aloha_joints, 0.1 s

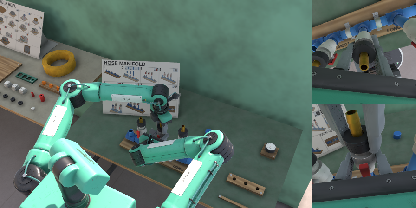R joints 106 11 -121 117 -155 89 -57, 610 8 162, 94 1 -34, 1 -100 0, 41. L joints 103 16 -95 85 -78 90 -141, 611 8 205, 0 0 -100, -49 -87 0, 41. Torso joints 546. Base. Camera -299 -540 1443, 59 37 -71, 49 -87 -5
[1.798, 0.286, -1.657, 1.482, -1.353, 1.569, -2.468, 0.37, 1.856, 0.188, -2.107, 2.048, -2.706, 1.547, -0.989, 0.37, 0.546, 0.000, 0.000, 0.000]

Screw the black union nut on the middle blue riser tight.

[1.800, 0.282, -1.659, 1.478, -1.351, 1.574, -2.467, 0.32, 1.857, 0.184, -2.110, 2.047, -2.704, 1.547, -0.995, 0.28, 0.546, 0.000, 0.000, 0.000]
